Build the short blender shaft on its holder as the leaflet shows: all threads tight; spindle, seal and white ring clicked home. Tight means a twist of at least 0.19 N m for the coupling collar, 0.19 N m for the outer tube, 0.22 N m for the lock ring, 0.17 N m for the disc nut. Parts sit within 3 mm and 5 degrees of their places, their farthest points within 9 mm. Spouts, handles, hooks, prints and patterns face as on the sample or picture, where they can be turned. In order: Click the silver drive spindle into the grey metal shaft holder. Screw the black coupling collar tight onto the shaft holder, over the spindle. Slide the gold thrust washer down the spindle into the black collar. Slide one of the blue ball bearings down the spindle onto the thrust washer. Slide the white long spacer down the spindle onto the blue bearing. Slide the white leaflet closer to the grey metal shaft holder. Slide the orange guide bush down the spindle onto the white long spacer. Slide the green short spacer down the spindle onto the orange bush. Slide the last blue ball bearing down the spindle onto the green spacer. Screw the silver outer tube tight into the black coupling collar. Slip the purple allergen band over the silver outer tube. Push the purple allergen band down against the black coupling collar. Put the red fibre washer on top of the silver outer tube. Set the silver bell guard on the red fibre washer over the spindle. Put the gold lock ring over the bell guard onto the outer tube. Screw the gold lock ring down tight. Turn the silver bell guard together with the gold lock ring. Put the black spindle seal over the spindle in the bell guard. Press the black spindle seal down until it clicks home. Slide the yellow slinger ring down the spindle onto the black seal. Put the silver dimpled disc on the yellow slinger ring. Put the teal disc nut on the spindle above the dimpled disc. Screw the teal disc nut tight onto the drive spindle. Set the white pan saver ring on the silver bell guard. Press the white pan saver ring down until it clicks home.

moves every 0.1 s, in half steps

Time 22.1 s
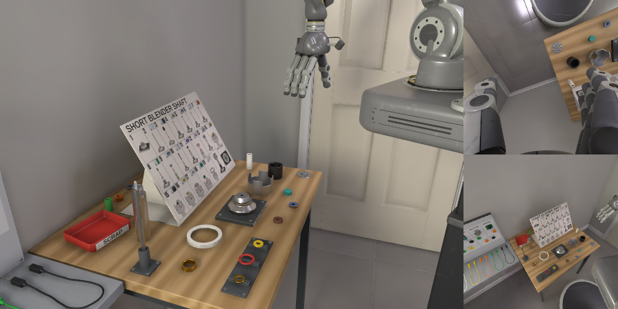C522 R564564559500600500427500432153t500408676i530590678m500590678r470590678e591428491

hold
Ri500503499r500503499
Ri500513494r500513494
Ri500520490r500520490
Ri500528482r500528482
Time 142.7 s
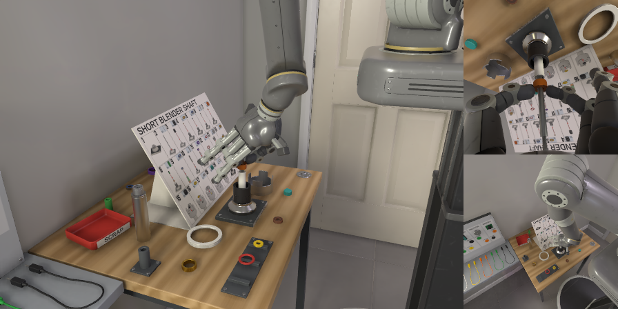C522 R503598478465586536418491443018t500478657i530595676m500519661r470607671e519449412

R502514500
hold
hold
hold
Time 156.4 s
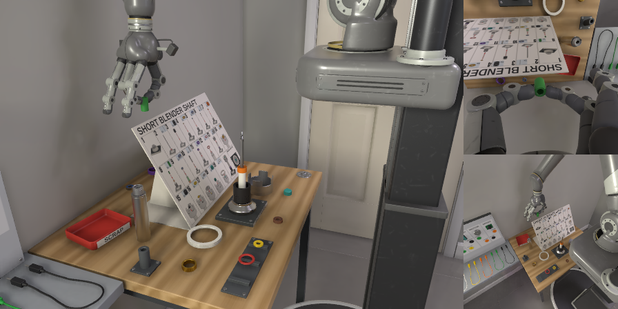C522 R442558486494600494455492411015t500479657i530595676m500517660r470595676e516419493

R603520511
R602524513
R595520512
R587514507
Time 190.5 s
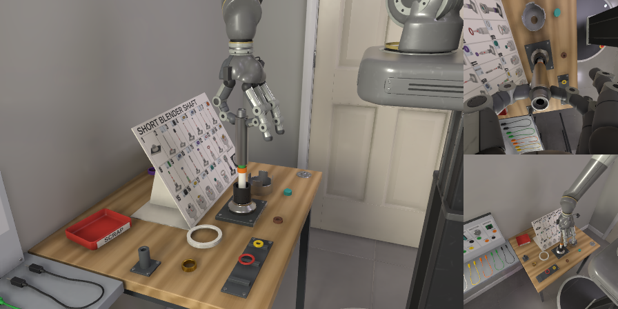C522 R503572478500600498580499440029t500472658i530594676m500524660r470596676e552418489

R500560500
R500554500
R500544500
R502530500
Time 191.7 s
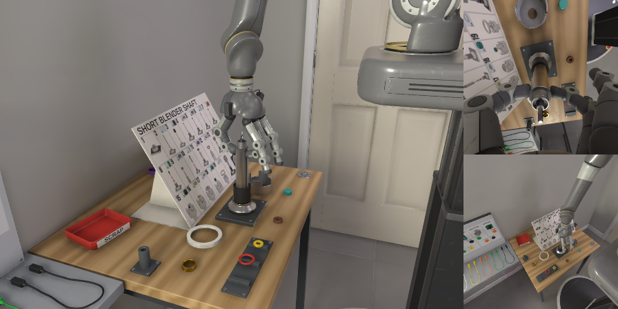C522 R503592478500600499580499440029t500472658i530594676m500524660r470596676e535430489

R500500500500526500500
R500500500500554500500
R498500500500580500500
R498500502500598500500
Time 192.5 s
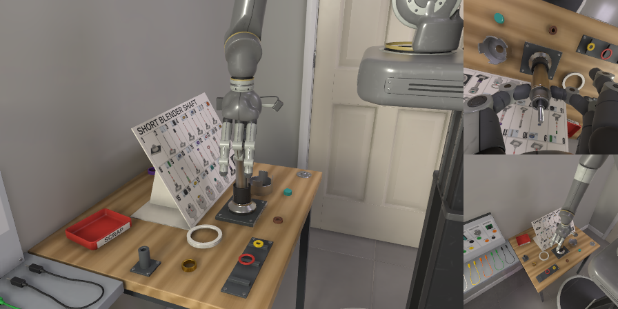C522 R503592478498600499473499404029t500472658i530594676m500524660r470596676e531428478

R500500502500606498500
R502500502500606498500
R502500502500606500500
R502500502500606500500
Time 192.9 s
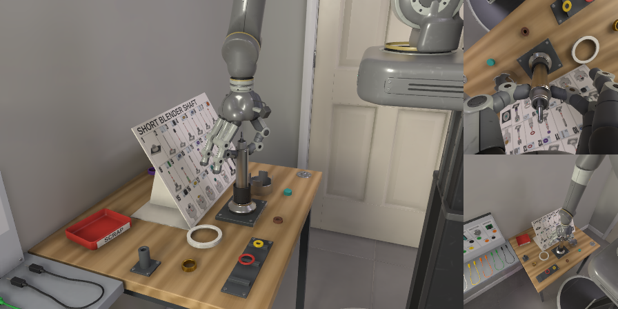C522 R503592479499600500411499455029t500472658i530594676m500524660r470596676e529428471

R502500502500606500500
R502500500500608500500
R502500500500606500500e487504461
R502500500500606500500
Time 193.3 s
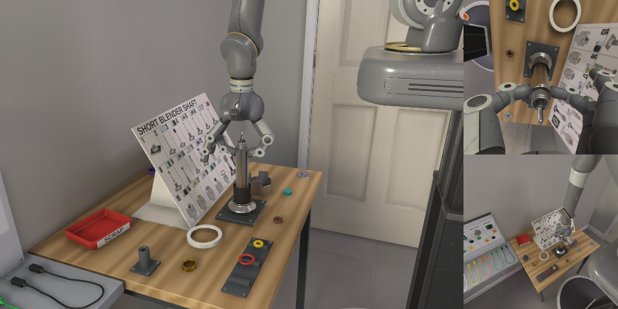C522 R503592479499600501406499535029t500472658i530594676m500524660r470596676e527428464

R502500500500606500500
R502500500500606500500
R502500500500606500500
R502500500500606500500
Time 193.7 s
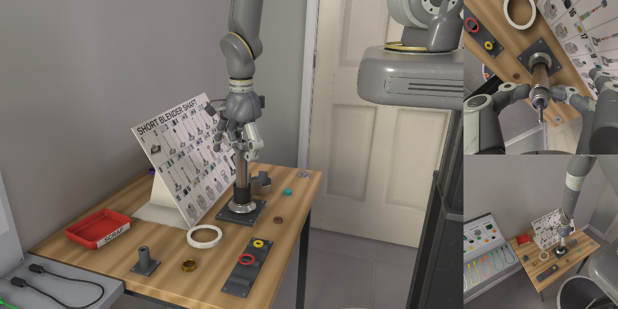C522 R503592479501600501463499593029t500472658i530594676m500524660r470596676e524429456

R502500498500606500500
R500500498500606500500
R500500498500606500500
R500500498500602500500
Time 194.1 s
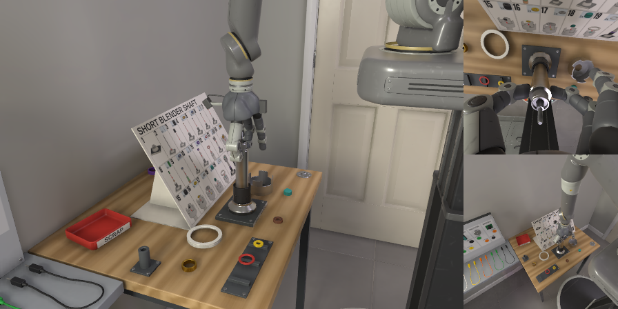C522 R503592479501600500543499590029t500472658i530594676m500524660r470596676e522432445

R500500500500586500500
R500500500500564500500
R500500500502534500500
hold
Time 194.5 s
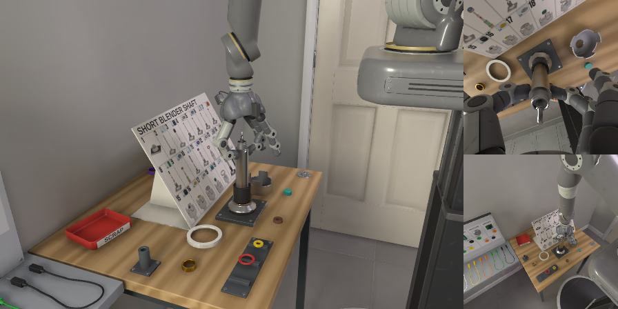C522 R503592478501600500581499558029t500472658i530594676m500524660r470596676e520435438

R500500500500500500500
hold
R500502500t500506498m500488494
R500500500t500502499m500496498
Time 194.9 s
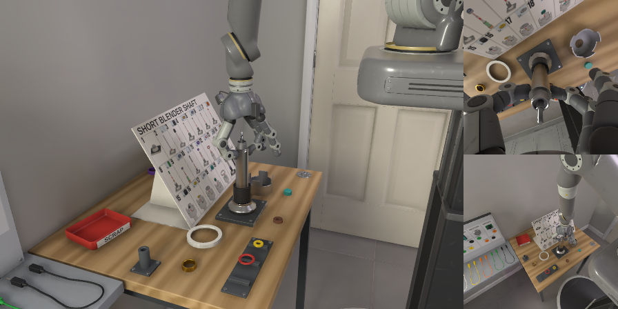C522 R503592478501600500581499558029t500472658i530594676m500524660r470596676e520435438

R500500500500496500500t500499500m500501500
R500500500500476500500t500498500m500502500
R500500500500450500500t500497500m500503500
R500502500500424500500t500496500m500503500
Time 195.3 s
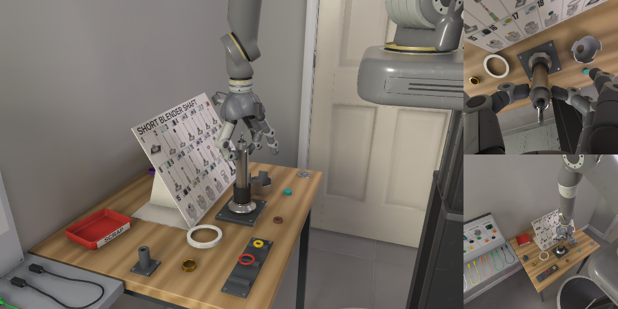C522 R503592478501600500568499573034t500470658i530594676m500527660r470596676e521434440

R500500502500408500500i500504498m500503500r500504498
R502498502498400500500t500499500i500506498r500505497
R502498500498398500500i500517491r500516491
R500500502500398500500i500520489r500516490
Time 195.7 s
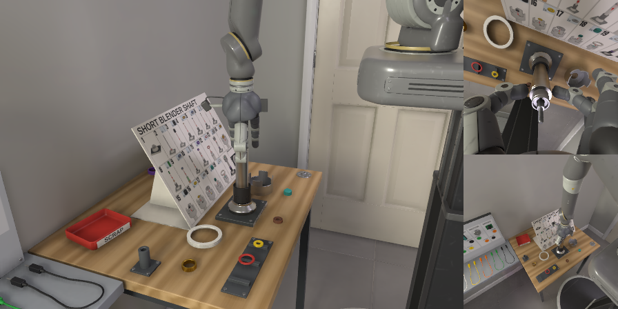C522 R504592479501600501500499600039t500468658i530601673m500529660r470602673e523430451

R500500500500398500500i500519488r500516489
R500500500498400500500i500514490r500514489
R500500500498400500500i500508493r500511492
R500498502498400500500i500505495
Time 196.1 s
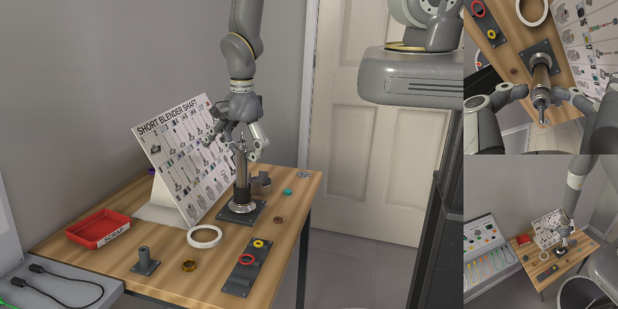C522 R503592479500600501429500570039t500468658i530622660m500530660r470621660e526428461

R500498500500400500500i500503497r500503497
R500500500500400500500i500505496r500501499
R500500500500400500500i500505496
R498500500500400500500i500504496
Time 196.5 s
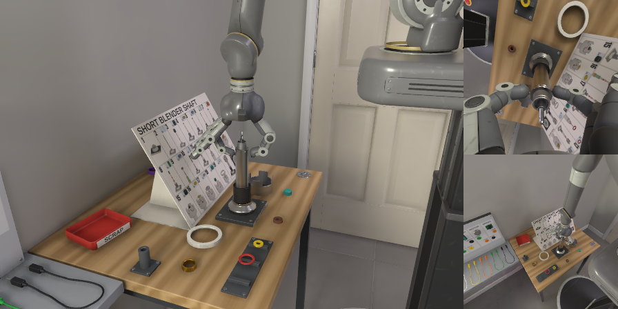C522 R503592479499600501400499499039t500468658i530624658m500530660r470624657e528428467

R500500500500400498500i500501499
R500498500500400498500i500501499
R500498500500402500500i500503497
R500500500500418500500i500503497
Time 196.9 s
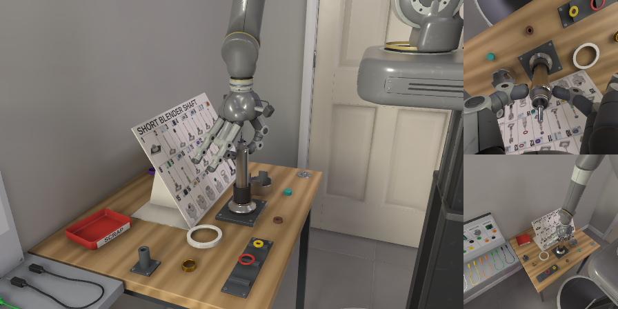C522 R503592478500600500430500429039t500468658i530623659m500530660r470625657e529428473

R500500498500440498500t500505500i500502498m500496500
R500500498500468500500m500495500
R500500500t500505500m500495500
Rt500499500m500495500
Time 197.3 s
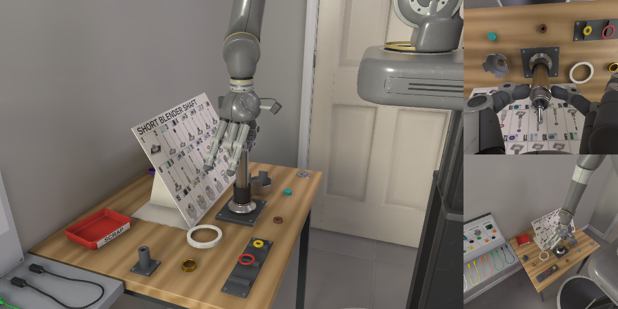C522 R503592478500600500453500412032t500471658i530622659m500526661r470625657e530428475

Rt500500499m500497498
Rt500503498i500499500m500491496r500494505
Rt500508496i500495504m500487493r500493506
Ri500492506m500487494r500493506
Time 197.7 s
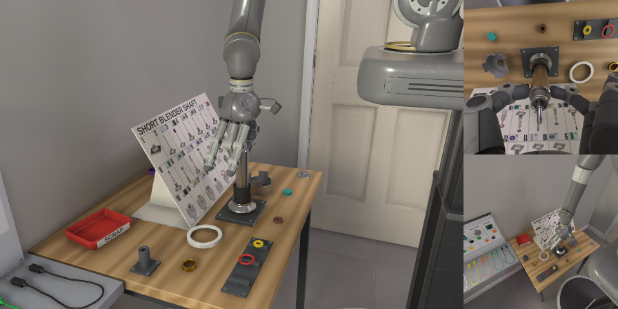C522 R503592478500600500452500412030t500471657i530618663m500524660r470621660e530428475

Rt500510497i500494505m500486494r500492506
Rt500509497i500496503r500492506
Ri500498501r500492506
Rr500492505
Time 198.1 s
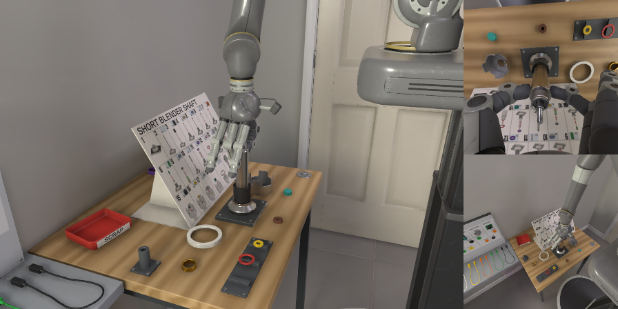C522 R503592478500600500452500412029t500472657i530610669m500524660r470612667e530428475

Ri500498501r500492505
R500500500500504500500i500495503r500493504
R500500500500524500500i500494503r500493504
R500500500500550500500
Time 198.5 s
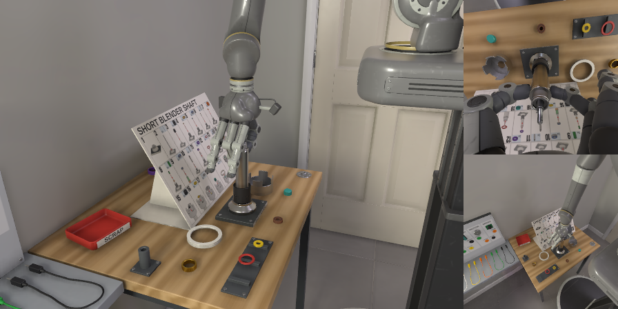C522 R503592478500600500445500416029t500472657i530605672m500524660r470603673e530428474

R498500500500576500500i500496502r500495503
R498500502500594500500i500495502r500496502
R500500502500602500500
R500500502500604500500i500495502r500499500e494500472
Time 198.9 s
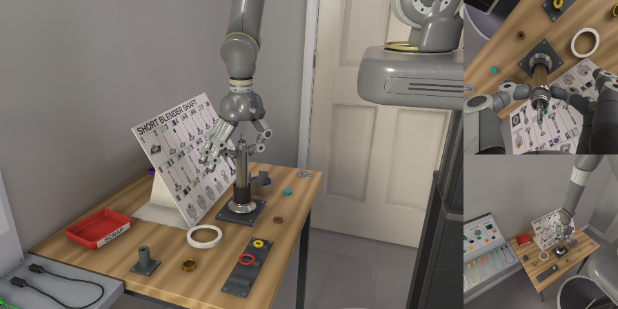C522 R503592478500600500405500469029t500472657i530598675m500524660r470598675e528428470

R500500502500602500500i500496502r500499500
R500498502500602500500
R500500502500604500500r500497501
R500500502500602500500
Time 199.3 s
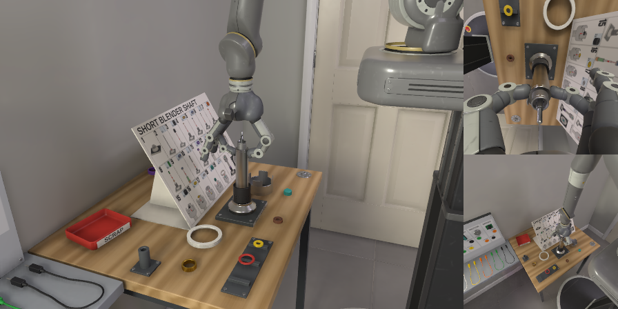C522 R503592479500600500412500547029t500472657i530595676m500524660r470596676e526428463

R500498502500602500500
R500500502500602502500e491504467
R502500502500602502500
R502500502500602500500
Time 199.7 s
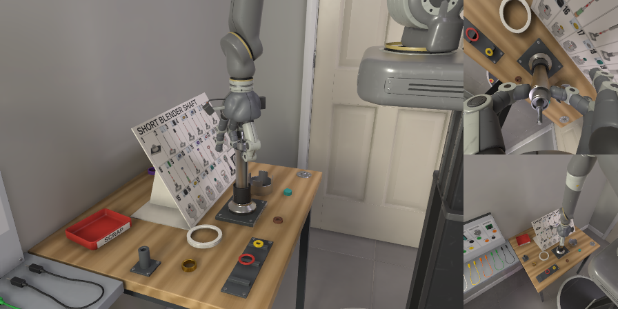C522 R503592479500600500472500596029t500472657i530595676m500524660r470595676e525429456

R502500502500602500500
R502500502500602500500
R502500502500602500500
R502500500500604500500
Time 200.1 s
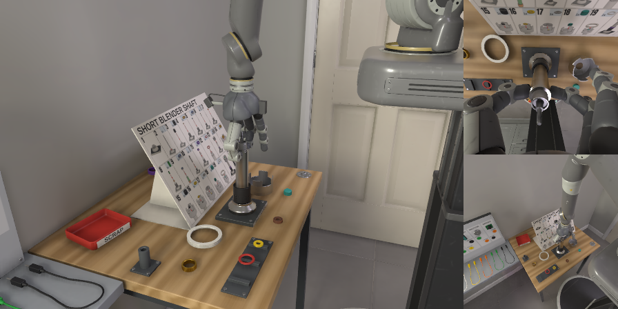C522 R503592479500600500549500587029t500472657i530595676m500524660r470595676e522432446

R502500500500604500500
R502500500500598500500
R502500500500582500500
R502500500500562500500
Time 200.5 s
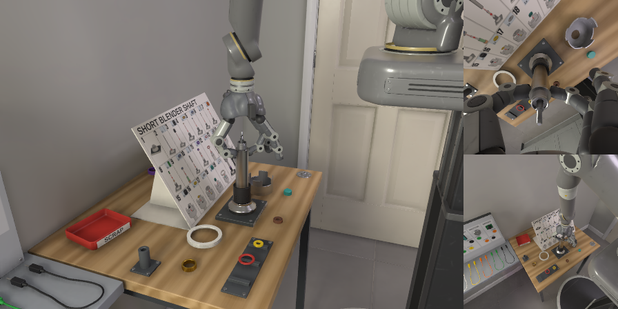C522 R503592479500600500595500531029t500472657i530595676m500524660r470595676e520436436

R502498502500532500500
hold
R500500500500500500500
hold
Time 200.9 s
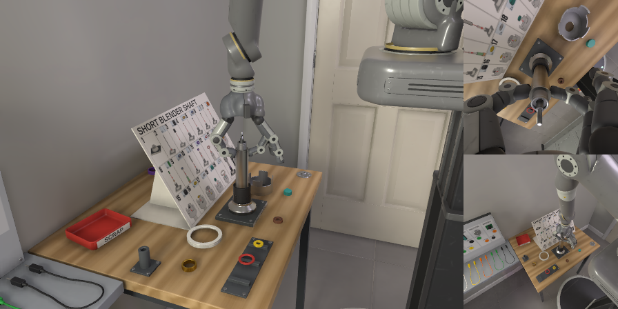C522 R503592479500600500599500517029t500472657i530595676m500524660r470595676e520437434

hold
Rt500507497m500489495
R502498502t500502499m500496499
Rt500499500m500501500
Rt500498500m500502500
Rt500497500m500503500
R500500500t500497500m500503500
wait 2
Rt500501500i500512494m500502500r500512494
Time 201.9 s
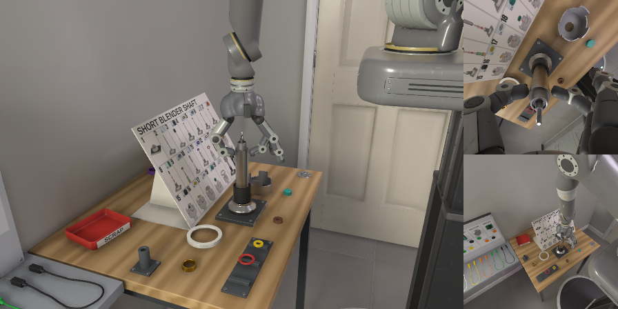C522 R503592479500600500598500517037t500468658i530595676m500528660r470595676e520437434

Rt500501500i500517491r500517491
R500500500500496500500i500517490r500517490
R500500500500474500500i500516489r500516489
R500500502500448500500i500513490r500514489
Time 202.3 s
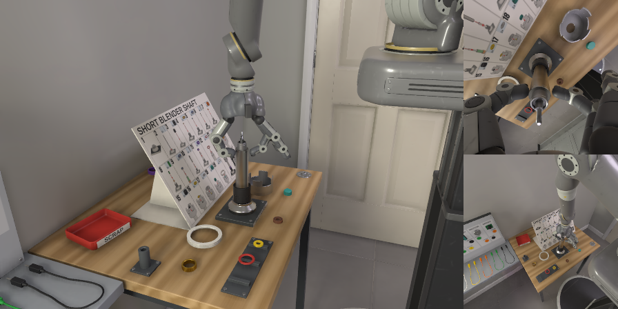C522 R503592479500600500597500526038t500468658i530613666m500530660r470613666e520436435

R500500502500420500500i500511491r500511492
R500500502500400500500i500506495
R500500500500392500500
R500500500500392500500
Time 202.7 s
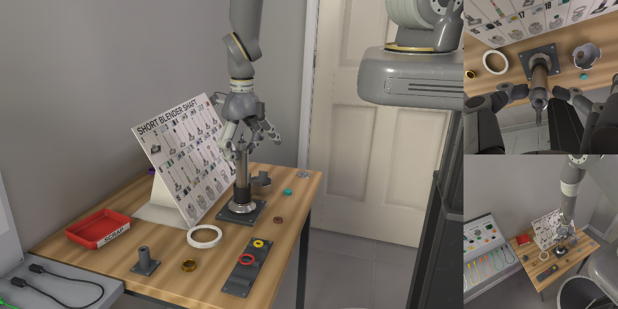C522 R503592479500600500556500583038t500468658i530624658m500530660r470624658e522432445

R498498500500392500500
R498498500500392500500
R500500500500392500500
R500500500500392500500
